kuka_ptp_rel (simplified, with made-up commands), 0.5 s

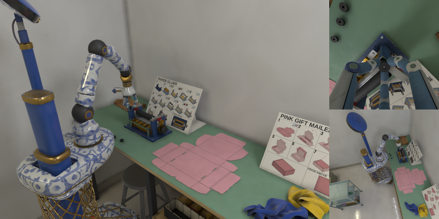R joints 9 22 17 112 -8 47 14, 475 35 149, 0 0 -100, 100 -4 0, 18, tips 0 -16 146, 16 6 146, -15 10 146. Torso joints 518. Base. Camera -823 -1084 915, 76 49 -43, 52 -85 -6

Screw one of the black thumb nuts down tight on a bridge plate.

PTP_REL {A1 -6.23, A2 -0.50, A3 -7.13, A4 0.02, A5 3.25, A6 -0.16, A7 28.94}
GRIP(3.0)
SET_index({index_x -0.6, index_y 1.6, index_z -0.9})
SET_middle({middle_x -0.8, middle_y -0.7, middle_z -1.0})
